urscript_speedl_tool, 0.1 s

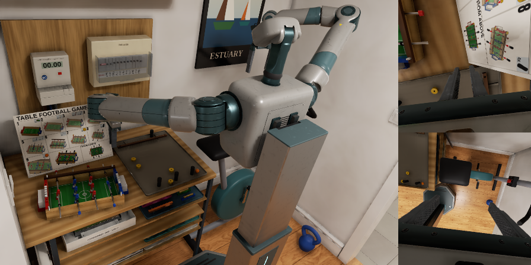R 387 527 1528, 0 100 0, 82 0 57, 128. L -332 966 1315, 0 100 0, -52 0 86, 25. Base. Camera 1903, 7 53 84, 99 -14 0

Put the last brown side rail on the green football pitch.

speedl(in_tool([0.000, 0.000, 0.000, 0.00, 0.00, 0.00]), a=5) # right
rq_move(0) # right
speedl(in_tool([-0.246, 0.103, 0.060, 0.01, 0.00, -0.08]), a=5) # left
rq_move(205) # left
set_base([0.000, 0.000, 0.00])
